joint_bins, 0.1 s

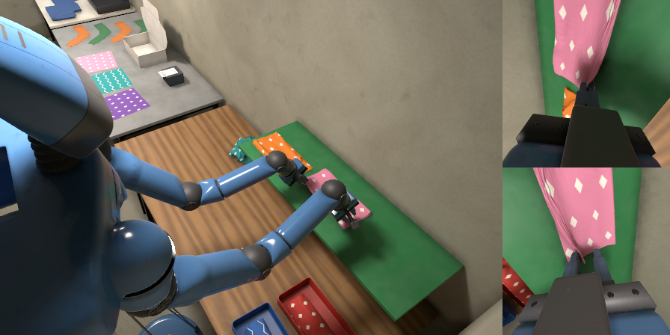R joints -9 44 65 -4 -79 -82, 778 -128 348, 50 0 -86, 86 0 50, 28. L joints -12 35 74 -8 -69 -78, 762 101 326, 64 0 -77, -77 0 -64, 2. Torso joints 845. Base. Camera 79 -577 1348, 38 59 -72, 85 -52 2

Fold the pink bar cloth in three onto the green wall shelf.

128 130 128 128 126 128 75 128 128 128 128 128 128 1 128 128 128 128
